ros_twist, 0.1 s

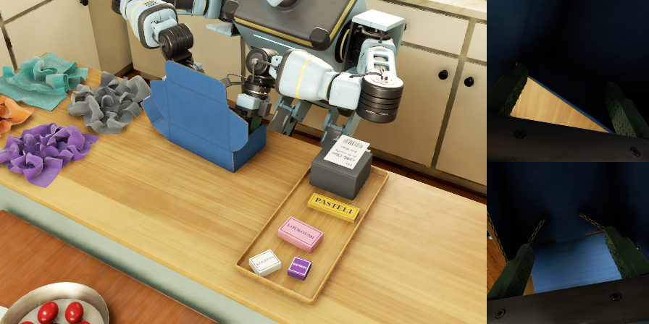R 476 -84 75, 2 15 -99, 100 0 2, 79. L 485 110 64, 47 4 -88, -87 -12 -47, 85. Base. Camera 1414 815 987, -60 -46 -65, -60 80 -1

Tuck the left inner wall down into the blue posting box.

right_twist: {linear: {x: 0.000, y: 0.000, z: 0.000}, angular: {x: 0.00, y: 0.00, z: 0.00}}
right_gripper: {position: 0.080}
left_twist: {linear: {x: 0.003, y: -0.011, z: -0.036}, angular: {x: 0.04, y: 0.03, z: -0.06}}
left_gripper: {position: 0.084}
cmd_vel: {linear: {x: -0.001, y: 0.002}, angular: {z: 0.01}}
